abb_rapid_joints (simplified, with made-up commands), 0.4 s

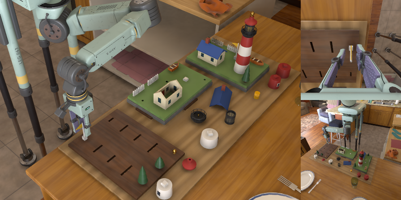R joints -33 106 87 122 74 84 1, 575 -202 75, 0 0 -100, -100 0 0, 30. Torso joints 586. Base. Camera 1314 -698 996, -49 55 -68, 75 66 0
MoveAbsJ [-32.5,106.2,86.7,122.0,74.3,84.4,0.9], v10, fine, tool0;
g_MoveTo 29.6;
Set_torso [586.5];
Set_base [0.0,0.0,0.0];

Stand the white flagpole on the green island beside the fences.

MoveAbsJ [-31.8,104.1,90.9,122.9,78.5,81.7,-0.1], v100, fine, tool0;
Set_base [-0.1,-0.1,0.0];
